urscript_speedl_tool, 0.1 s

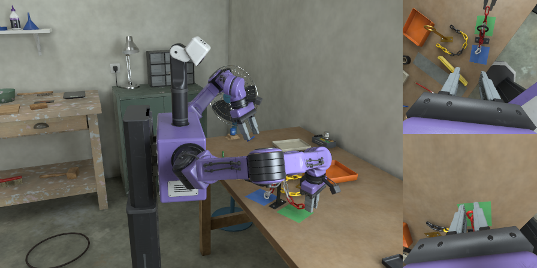R 395 679 1089, 5 99 16, -73 15 -67, 20. L 197 476 1309, 35 93 -8, -72 21 -66, 45. Base. Camera 1536, 0 34 94, 100 1 0

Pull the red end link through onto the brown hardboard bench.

speedl(in_tool([-0.067, 0.010, 0.072, -0.09, 0.01, 0.00]), a=5) # right
rq_move(255) # right
speedl(in_tool([0.000, 0.000, 0.000, 0.00, 0.00, 0.00]), a=5) # left
rq_move(133) # left
set_base([0.000, 0.000, 0.00])
